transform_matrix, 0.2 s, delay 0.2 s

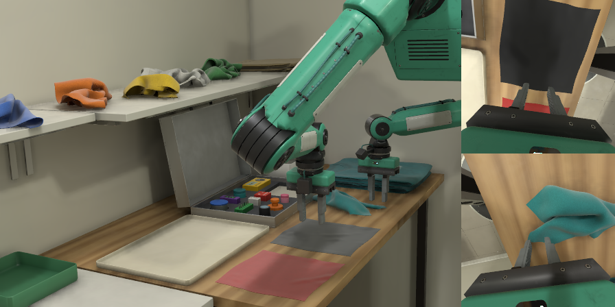R 282 -283 33, -1 4 -100, 100 -7 -1, 28. L 333 90 76, 1 -7 -100, -100 3 -1, 40. Base. Camera -279 1518 585, 50 -84 -21, -87 -50 -4
right matrix: 0.069 0.998 -0.007 0.282 0.997 -0.069 0.039 -0.283 0.039 -0.010 -0.999 0.033; gripper: 0.028
left matrix: -0.030 -1.000 0.008 0.333 -0.997 0.030 -0.073 0.090 0.073 -0.011 -0.997 0.076; gripper: 0.040
base: 0.000 0.000 0.000

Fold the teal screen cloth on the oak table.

right matrix: 0.069 0.998 -0.003 0.282 0.997 -0.068 0.046 -0.283 0.046 -0.006 -0.999 0.018
left matrix: -0.030 -1.000 0.008 0.333 -0.997 0.030 -0.074 0.090 0.073 -0.011 -0.997 0.076
